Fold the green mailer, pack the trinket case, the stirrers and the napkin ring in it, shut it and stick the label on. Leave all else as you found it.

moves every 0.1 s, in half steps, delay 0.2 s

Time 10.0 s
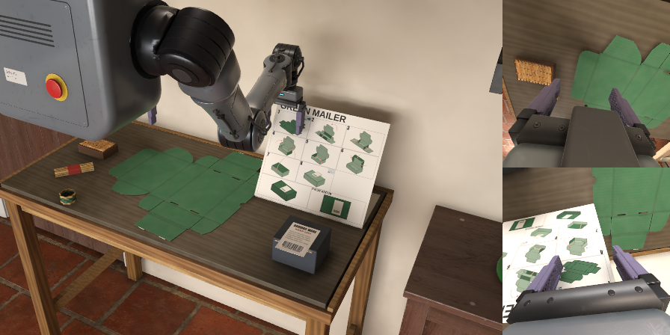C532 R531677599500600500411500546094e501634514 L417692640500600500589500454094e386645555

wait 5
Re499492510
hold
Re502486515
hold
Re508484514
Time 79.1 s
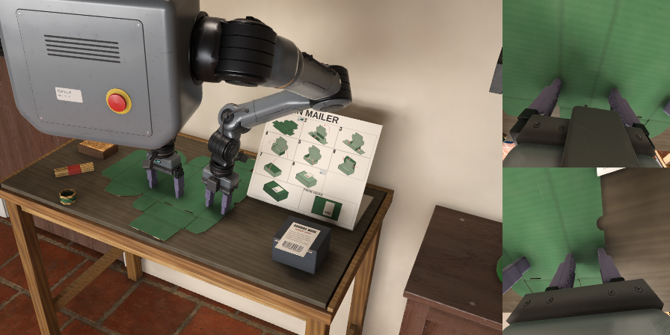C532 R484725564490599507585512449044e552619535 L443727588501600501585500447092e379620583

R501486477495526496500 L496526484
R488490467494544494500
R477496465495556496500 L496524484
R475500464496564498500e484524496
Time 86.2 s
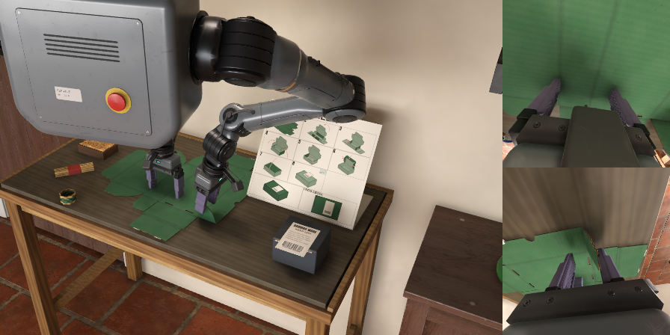C532 R476716554480597514448501415044e559621526 L443727588501600500585500448094e379620583

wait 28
R502500499500500500460
R502500499500500500460
R503500498500500500460
hold
hold
R501500497499500498470
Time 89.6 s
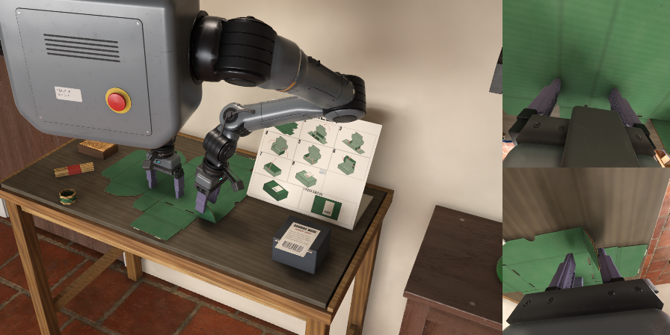C532 R476716554480597514448501415044e559620526 L443727588501600501585500448094e379620583

hold
R501500502500500500500
hold
R499500503500500500500
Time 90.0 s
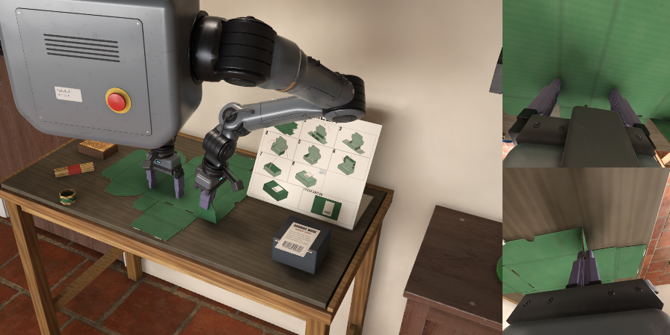C532 R476716553480597513448501414003e559621527 L443727588501600501585500448094e379620583

R498498504499500498500
R494496506500500496500
R492496507500500496500
R489494509500498496500
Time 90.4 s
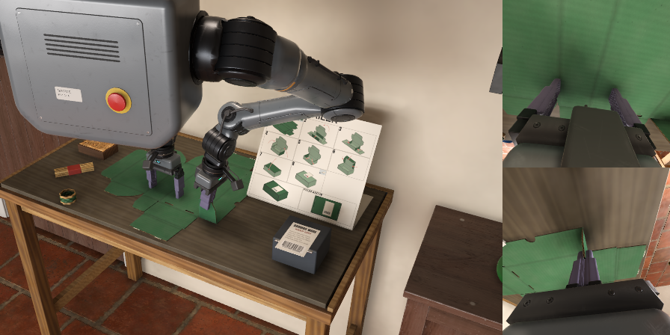C532 R476716553481598511448500415002e558621528 L443727588501600501585500448094e379620583

R485494511500500496500
R485494513498500497500
R483494514499500498500
R480494514502500499500 L500520496
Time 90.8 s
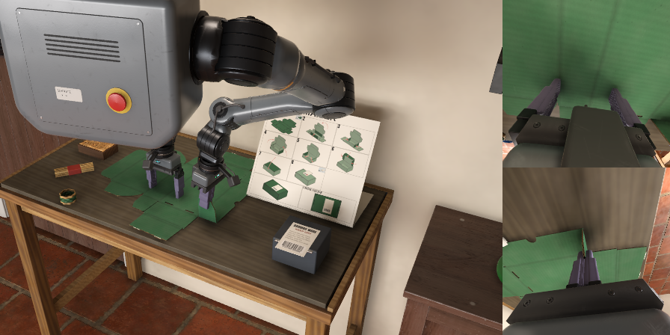C532 R476715553488599508448501415002e553621532 L443727588501600501585500448094e379620583

R480494514502500499500
R478494515502500499500
R479494516503500501500
R478494515504500502500
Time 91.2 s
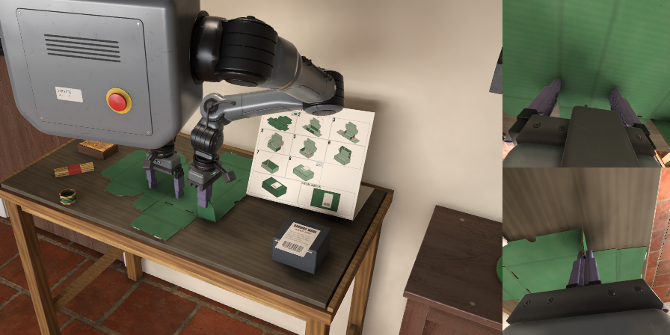C532 R475715554494600504448500414002e548621537 L443727588500600501585500448094e379620583

hold
hold
hold
hold
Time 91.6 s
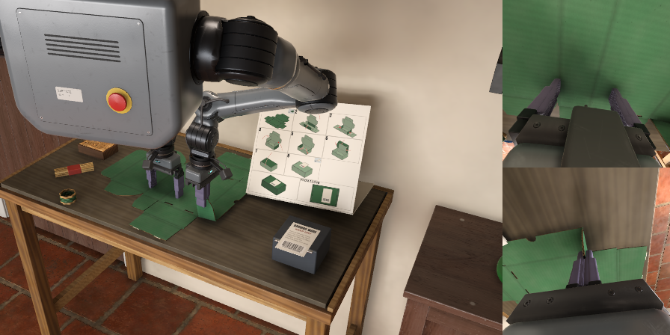C532 R474715555497600502448501415002e544622539 L443727588500600501585500448094e379620583

hold
hold
hold
hold
